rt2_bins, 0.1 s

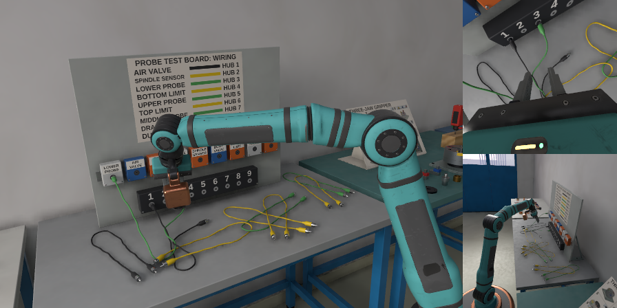R 792 293 164, 34 -27 -90, -63 -78 -1, 33. Base. Camera 12 948 582, 61 -74 -30, -78 -62 -5

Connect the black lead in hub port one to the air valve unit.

0 121 117 128 129 129 110 179 128 128 128
